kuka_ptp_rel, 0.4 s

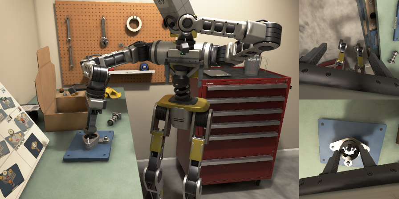R joints 76 35 -75 83 -114 95 -89, 543 -219 90, 14 -15 -98, -73 -68 0, 49. L joints 114 33 -91 102 -68 97 -109, 402 103 267, 0 0 -100, 0 -100 0, 110. Torso joints 424. Base. Camera 1230 305 472, -88 -36 -31, -38 93 1

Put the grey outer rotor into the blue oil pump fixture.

R: PTP_REL {A1 -1.50, A2 -0.12, A3 -0.78, A4 -0.63, A5 -0.99, A6 -1.97, A7 0.00}
R: GRIP(43.3)
